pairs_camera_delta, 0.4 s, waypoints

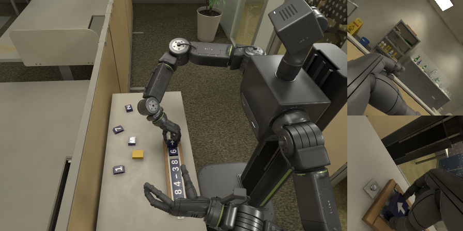R -5 114 989, -1 90 44, 100 -4 9, 22, tips 14 15 105, 12 63 106, 5 37 55, -8 35 49, -18 34 45. L -17 147 534, -54 -65 53, 84 -34 43, 81, tips 13 10 103, 18 -89 104, 3 -89 105, -11 -90 102, -24 -88 86. Base. Camera 829, 4 -68 -73

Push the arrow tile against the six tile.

R: position x=+0 y=+0 z=+0 grip=+10 thumb thumb_x=+0 thumb_y=-6 thumb_z=+0 index index_x=+0 index_y=+6 index_z=+0 middle middle_x=+0 middle_y=+0 middle_z=+4 ring ring_x=+0 ring_y=-1 ring_z=+2 little little_x=+0 little_y=-1 little_z=+3 | L: position x=+0 y=+0 z=+0 rotation rx=-0.1 ry=+0.0 rz=+0.0 | base forward=+0 left=+0 turn_left=+0.0
